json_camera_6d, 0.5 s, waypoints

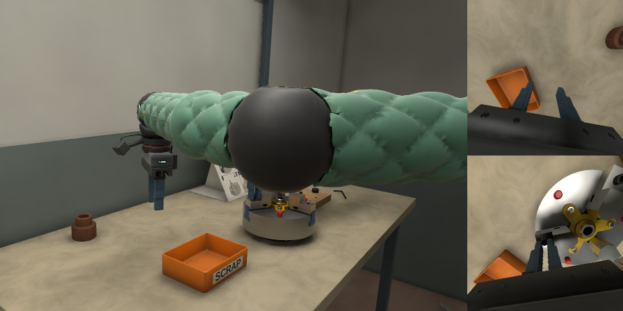R 58 108 1077, -5 98 22, 91 -5 41, 10. L -181 106 903, -5 98 21, -41 -21 89, 46. Base. Camera 451, 5 -98 -21
{"right": {"position": [0.058, 0.108, 1.077], "rotation": [-0.412, -0.215, 0.885, 0.910, -0.049, 0.412], "gripper": 0.010}, "left": {"position": [-0.181, 0.106, 0.903], "rotation": [-0.912, 0.037, -0.408, -0.406, -0.211, 0.889], "gripper": 0.046}, "base": [0.000, 0.000, 0.000]}

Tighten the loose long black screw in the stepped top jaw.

{"right": {"position": [0.056, 0.107, 1.077], "rotation": [0.330, -0.186, 0.926, 0.943, 0.106, -0.314], "gripper": 0.000}, "left": {"position": [-0.181, 0.106, 0.903], "rotation": [-0.912, 0.039, -0.408, -0.407, -0.209, 0.889], "gripper": 0.046}, "base": [0.000, 0.000, 0.000]}
